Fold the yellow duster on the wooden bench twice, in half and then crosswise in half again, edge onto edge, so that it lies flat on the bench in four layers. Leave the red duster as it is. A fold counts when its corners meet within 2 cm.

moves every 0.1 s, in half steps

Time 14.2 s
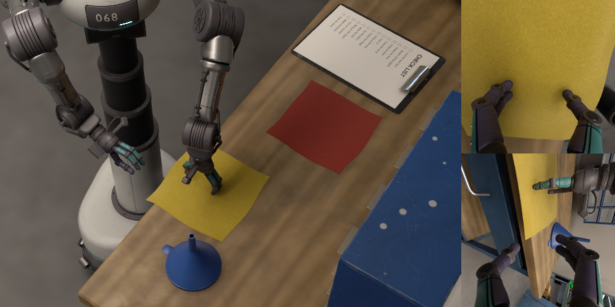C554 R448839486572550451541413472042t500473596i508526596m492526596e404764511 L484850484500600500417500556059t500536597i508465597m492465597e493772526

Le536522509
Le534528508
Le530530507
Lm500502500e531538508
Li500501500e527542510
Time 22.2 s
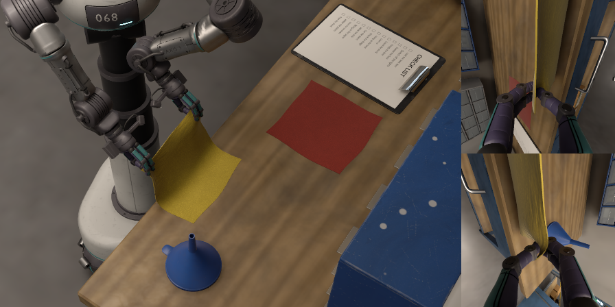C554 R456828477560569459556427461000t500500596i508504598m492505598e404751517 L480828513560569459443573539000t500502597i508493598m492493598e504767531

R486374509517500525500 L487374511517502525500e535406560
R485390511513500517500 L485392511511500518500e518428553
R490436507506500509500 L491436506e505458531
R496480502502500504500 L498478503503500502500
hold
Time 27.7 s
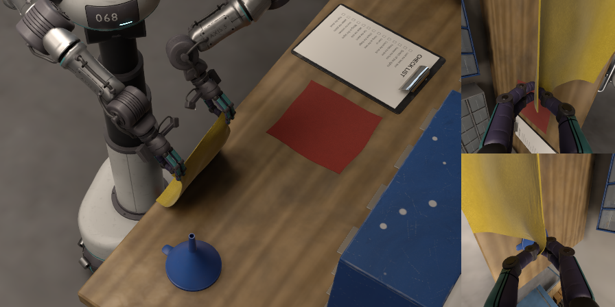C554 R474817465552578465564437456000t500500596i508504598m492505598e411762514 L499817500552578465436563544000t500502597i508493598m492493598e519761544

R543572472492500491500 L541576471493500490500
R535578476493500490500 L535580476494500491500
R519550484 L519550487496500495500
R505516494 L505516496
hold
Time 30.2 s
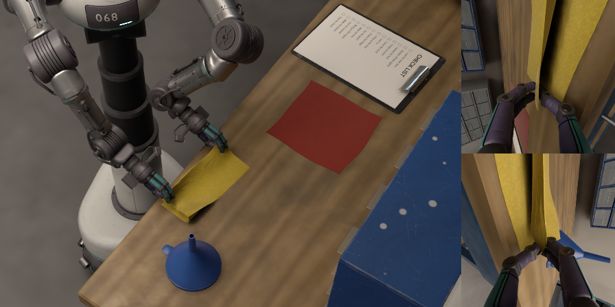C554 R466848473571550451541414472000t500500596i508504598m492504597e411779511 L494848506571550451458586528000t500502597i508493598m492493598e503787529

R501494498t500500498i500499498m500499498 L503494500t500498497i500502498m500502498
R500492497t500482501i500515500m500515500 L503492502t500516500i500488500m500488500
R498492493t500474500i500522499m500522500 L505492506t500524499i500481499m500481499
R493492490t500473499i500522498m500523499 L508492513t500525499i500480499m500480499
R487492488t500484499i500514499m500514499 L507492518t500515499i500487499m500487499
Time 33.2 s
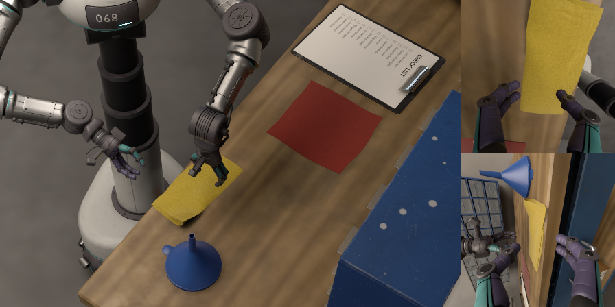C554 R449843488576537447462592510042t500473596i508526597m492526596e365806516 L487839481500600500419500558042t500527596i508473597m492474597e507780531

L471530486500508500500
L478536489500508500500e474534488
L486540492500508500500
L492536497500506500500
L496524499
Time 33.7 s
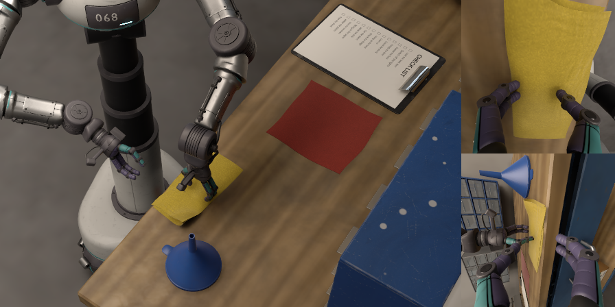C554 R449843488576538447461592510042t500473596i508526597m492526596e365806516 L483849478500600500423500563042t500527596i508473597m492474597e501787528

R500498500 L495514504
L488504509
L482500514i500501500
L478500516t500500501
L481500513
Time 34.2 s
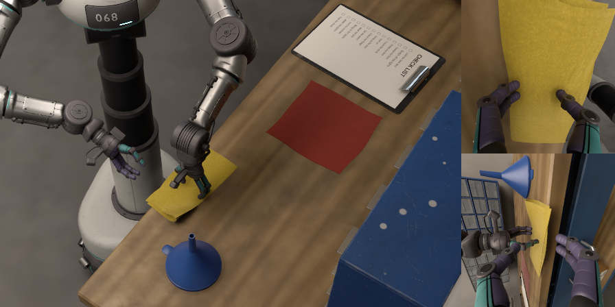C554 R449843488576537447461592509042t500473596i508526597m492526596e365806516 L479850481500600500423500563042t500527596i508473597m492474597e501787528

hold
hold
hold
R500510493499504494500
R500520483495508489500 Lt500501500
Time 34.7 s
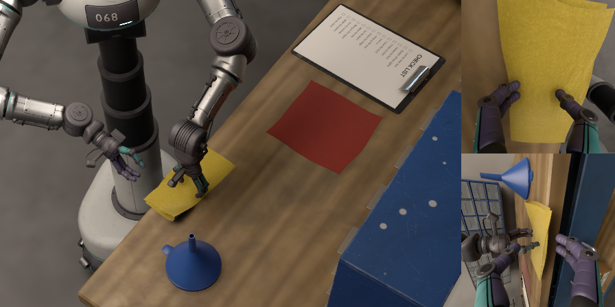C554 R450844487576535446464593510042t500473596i508526597m492526596e366807517 L478850482500600500423500563041t500526596i508474597m492474597e501787528

R501526478494508488500
R504528478494508488500
R509526477495508489500
R515524476497508490500
R522516477498506493500
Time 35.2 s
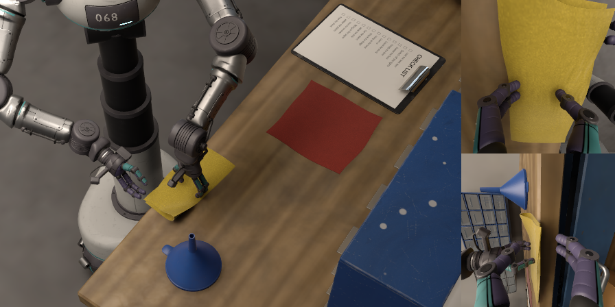C554 R452851480575525439474596508042t500473596i508526597m492526596e370819522 L478850482500600500423500563041t500527596i508474597m492474597e501787528

R527510477
R527504480 Lt500502500
R523502485
R514500491
hold
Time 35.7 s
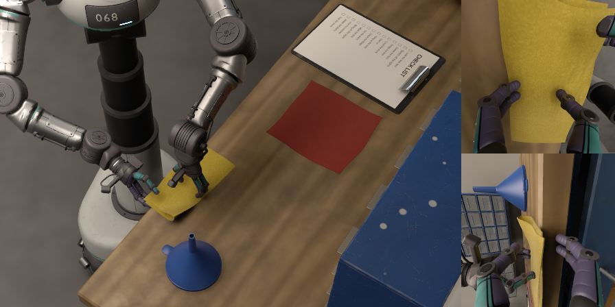C554 R458852476575524438475597507042t500473596i508526597m492526596e378821522 L478850482500600500423500563042t500527596i508474597m492474597e501787528

hold
hold
Rt500504500i500497500m500497500 L496502502
Rt500505500i500495500m500495500 L494502505t500501500
Rt500505500i500495500 L495500504
Rt500505500i500495500m500495500 L499498502
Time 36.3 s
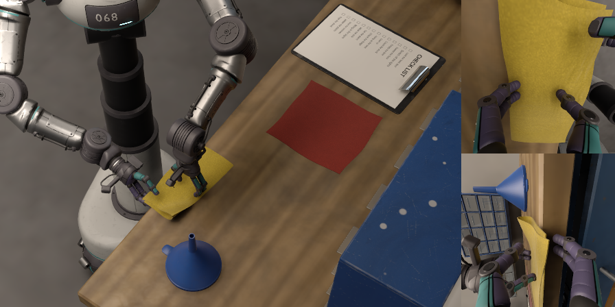C554 R458852476575524438475597507033t500478596i508522597m492522597e378820522 L477850482500600500423500563042t500527596i508474597m492474597e501786528

Rt500505500i500495500m500495500 L499488502
Rt500505500i500495500m500495500 L503476502
Rt500505500i500495500m500495500 L522458514t500499500
Rt500504500i500495500m500495500 L541444528500496500500
Rt500504500i500495500m500495500 L557448537e564468537
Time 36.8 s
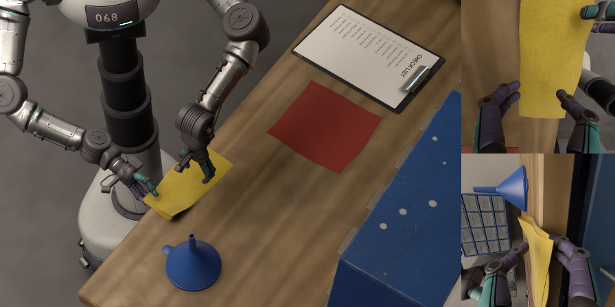C554 R458852476575524438475597507020t500484596i508515597m492516597e378820522 L483840486500600500422500562042t500527596i508474597m492474597e508780531

Rt500504500i500495500m500495500 L565460543500496500500
Rt500504500i500495500m500495500 L570472546500494500500
Rt500504500i500495500m500495500 L573482546501494498500
Rt500504500i500495500m500495500 L574488547501496498500
Rt500504500i500495500m500495500 L574492547500496500500e549500561
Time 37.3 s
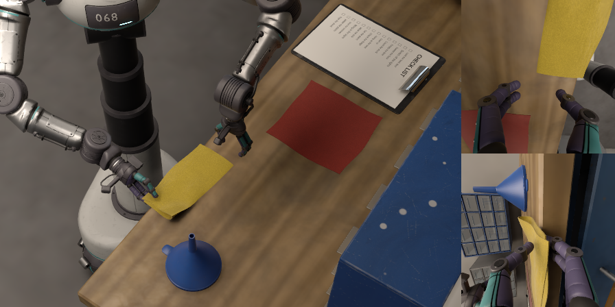C554 R458852476575524438475597508008t500490596i508509597m492509597e378820522 L503834499500600500419500559042t500527596i508474597m492474597e524775545

Rt500504500i500495500m500495500 L574496547500496500500e544504562
Rt500504500i500495500m500495500 L568500545500496500500e536506559
Rt500504500i500495500m500495500 L541500528
Rt500505500i500494500m500495500
Rt500506500i500494500m500494500 L502500501
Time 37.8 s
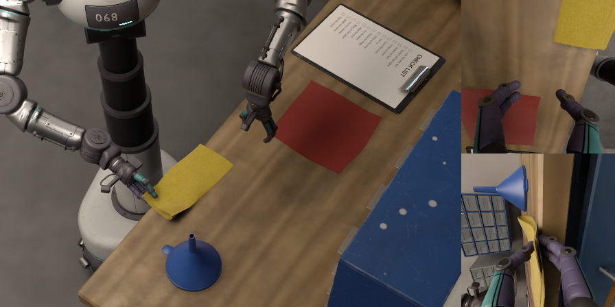C554 R458852476575524438475597508002t500492597i508505598m492506598e378820522 L515834506500600500418500557042t500527596i508474597m492474597e532776557

Rt500507499i500493499m500493499
R501498498t500503499m500492499
R504484501479494515500t500508496i500492496m500494497
R506460505447486535500t500514493i500488494m500489495
R512446514424482546500t500519490i500485492m500486492
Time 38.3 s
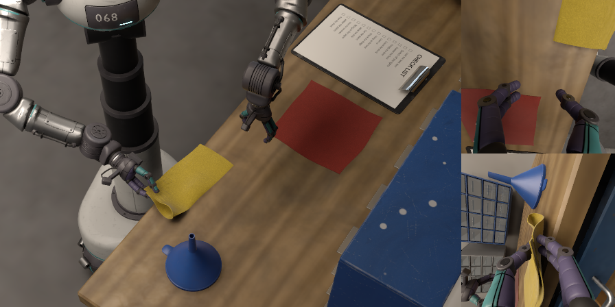C554 R458846477575521438459589481000t500492598i508504599m492504598e377817519 L515834506500600500418500557042t500527596i508474597m492474597e532776557

R519446524413482548500t500519490i500484492m500486493
R527452535410486548500
R534458542410490545500m500486493
R538466546413492548500
R541474550418496551500
